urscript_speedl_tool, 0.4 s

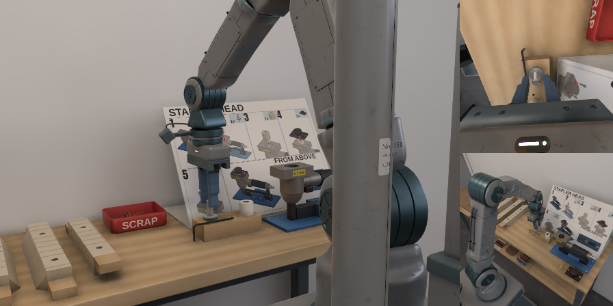R -50 274 981, 1 100 -1, -48 1 88, 26. Camera 355, 0 18 98, 100 3 0

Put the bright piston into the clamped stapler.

speedl(in_tool([0.000, 0.000, 0.016, 0.00, 0.00, 0.00]), a=5)
rq_move(194)
